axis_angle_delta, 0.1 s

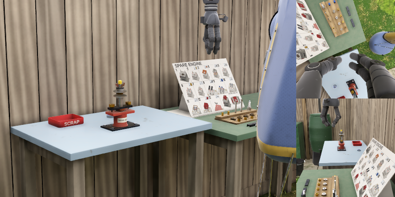R 395 -848 1120, -2 5 -100, -43 90 5, 21, tips 0 -22 177, 15 21 178, -15 21 178. Base. Camera 185 1422 1322, 21 -96 -19, -98 -22 1

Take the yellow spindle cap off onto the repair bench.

position: 0.0 0.0 0.1; rotation: -0.53 -0.85 -0.08 0.2; gripper: 2.1; thumb: 0.0 0.0 0.0; index: 0.0 0.0 0.0; middle: 0.0 0.0 0.0
base: 0.6 0.5 6.9
